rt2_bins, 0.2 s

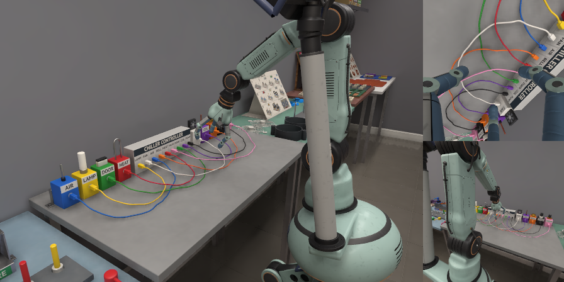R 394 0 959, 43 0 -90, 90 0 43, 88, tips 0 -52 147, 45 26 146, -45 26 146. Base. Camera -253 933 1354, 53 -77 -34, -82 -57 1

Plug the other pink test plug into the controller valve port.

0 124 128 130 128 128 128 96 128 128 128 128 128 128 128 128 128 128 128 128
